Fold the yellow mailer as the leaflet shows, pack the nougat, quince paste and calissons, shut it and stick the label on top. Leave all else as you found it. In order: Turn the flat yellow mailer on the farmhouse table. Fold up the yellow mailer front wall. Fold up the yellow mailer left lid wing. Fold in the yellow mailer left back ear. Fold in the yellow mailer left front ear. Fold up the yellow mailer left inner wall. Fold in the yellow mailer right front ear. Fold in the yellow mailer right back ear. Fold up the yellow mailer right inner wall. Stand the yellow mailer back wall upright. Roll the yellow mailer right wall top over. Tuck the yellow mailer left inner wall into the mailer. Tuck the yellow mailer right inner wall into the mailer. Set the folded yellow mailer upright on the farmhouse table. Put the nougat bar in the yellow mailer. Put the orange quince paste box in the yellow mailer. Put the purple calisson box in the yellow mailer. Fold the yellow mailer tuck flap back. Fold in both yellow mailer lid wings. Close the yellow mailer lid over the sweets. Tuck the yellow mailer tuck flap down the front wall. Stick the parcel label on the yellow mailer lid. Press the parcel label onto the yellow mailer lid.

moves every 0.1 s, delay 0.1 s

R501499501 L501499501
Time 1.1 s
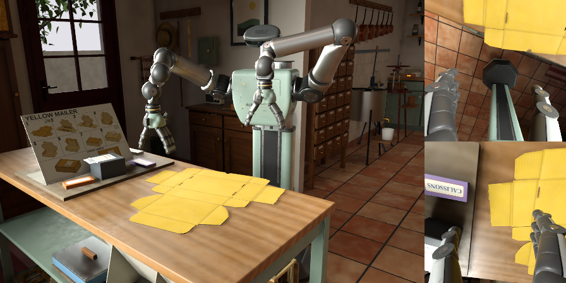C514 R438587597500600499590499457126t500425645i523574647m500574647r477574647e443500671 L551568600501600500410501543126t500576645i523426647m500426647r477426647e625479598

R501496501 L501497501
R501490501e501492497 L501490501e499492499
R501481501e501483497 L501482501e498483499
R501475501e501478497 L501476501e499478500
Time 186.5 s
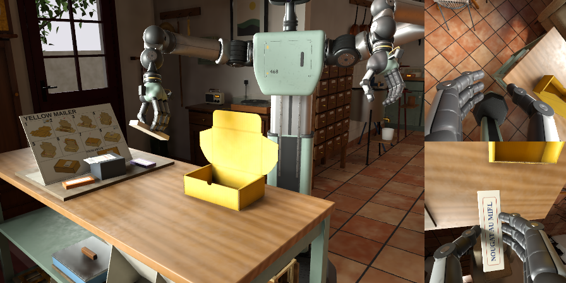C514 R451554534501595468586483451035t500466645i523515646m500519647r477518647e449482631 L632533524488591461401486499040t500530645i523472647m500472646r477472646e708470580

R543519507507470509500
R541519508507471508500
R542519509507471507500e515492478
R542519510506470507500e518486477
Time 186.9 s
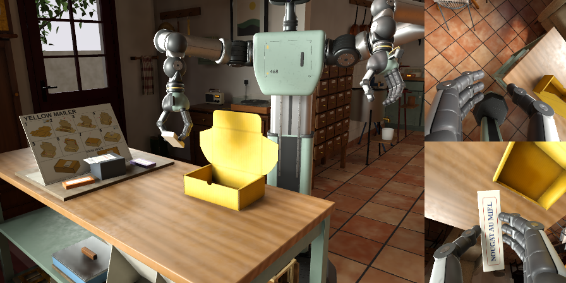C514 R469563537500598479600499493035t500466645i523515646m500519647r477518647e453482623 L632533524488591461401486499040t500530645i523472647m500472646r477472646e707470580

R541518511506470507500
R539519512507471507500
R539520512508471506500
R539520513508470505500
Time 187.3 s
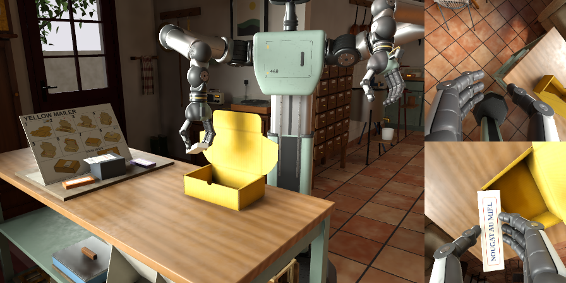C514 R487572540496599488592508538035t500466645i523515646m500519647r477518647e460478612 L632533524487591461401486499040t500530645i523472647m500472646r477472646e708470580

R538519513508471505500
R536518513507472505500e528501474
R522510509504483503500
hold
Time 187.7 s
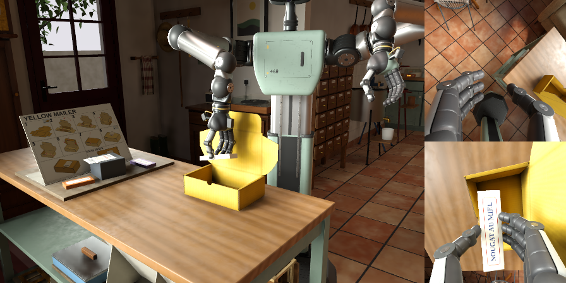C514 R504581545491600498566507575035t500466645i523515646m500519647r477518647e471479601 L632534524488591461401486499040t500530645i523472647m500472646r477472646e707470580

R499499502
hold
hold
hold
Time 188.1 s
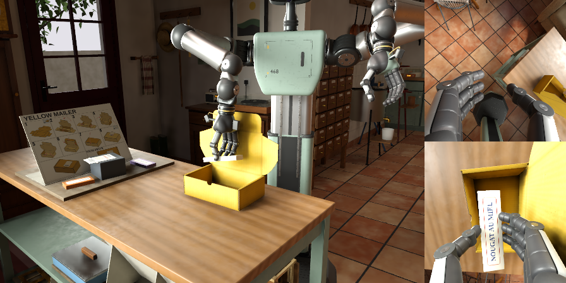C514 R506582546490600499562507578035t500466645i523515646m500519647r477518647e472479599 L632533524487591461401486499040t500530645i523472647m500472646r477472646e708470580

R500499500
R499499500
R499499500
hold
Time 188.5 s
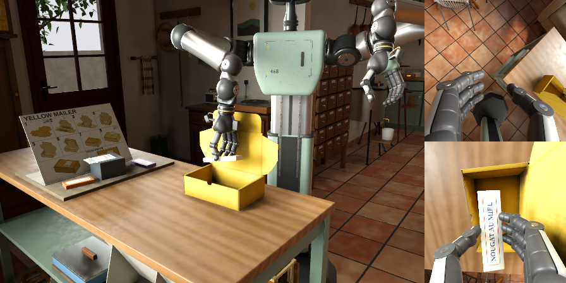C514 R506582546491600499562507578035t500466645i523515646m500519647r477518647e472479599 L632533524487591461401486499040t500530645i523472647m500472646r477472646e708470580

hold
hold
R500522504506500501500
R501544506511500502500
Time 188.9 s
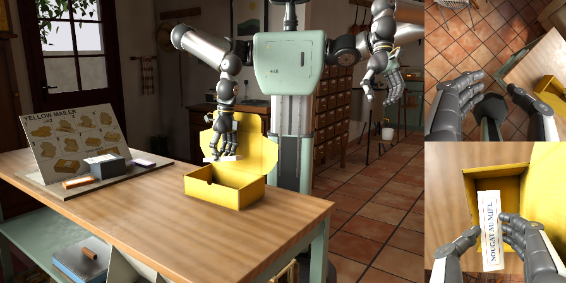C514 R506583545490600500562506578035t500466645i523515646m500519647r477518647e472479599 L632533524487591461401486499040t500530645i523472647m500472646r477472646e708470580

R501550504511500502500
R500545500508500502500
R500538501506500501500
R500531502504500501500
